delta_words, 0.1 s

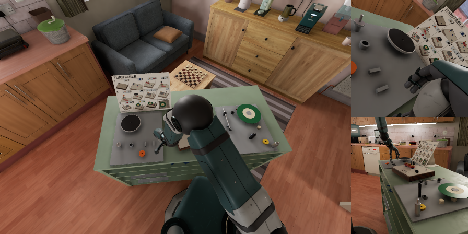R -95 844 360, -1 100 -1, -55 0 84, 52, tips 15 13 124, 24 80 125, 6 81 125. Base. Head 32 58. Camera 943, 0 85 53, 100 0 0

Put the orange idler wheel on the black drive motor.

R left 47 down 10 near 27 ccw 6t500500500i500500500m500500500 B500500500 E501500
